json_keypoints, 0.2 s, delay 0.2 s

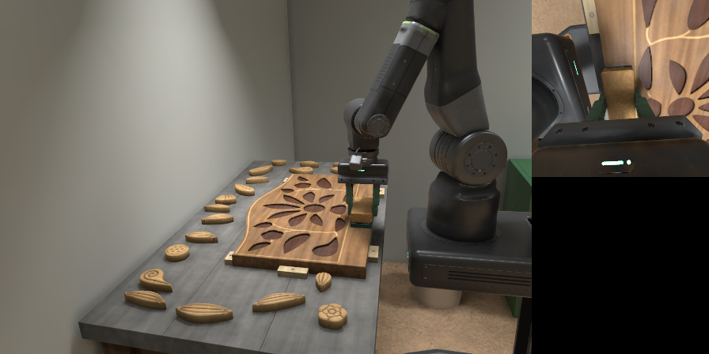R 276 12 852, 0 0 -100, 100 -1 0, 46. Base. Camera 212 954 1259, 29 -90 -32, -96 -28 -7
{"arm": {"points": [275.5, 12.2, 971.9, 242.5, 12.0, 851.9, 308.6, 11.5, 851.9]}, "base": [0.0, 0.0, 0.000]}

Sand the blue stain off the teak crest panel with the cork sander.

{"arm": {"points": [275.1, -51.5, 965.9, 247.2, -51.3, 845.9, 303.3, -52.0, 846.0]}, "base": [0.0, 0.5, 0.001]}
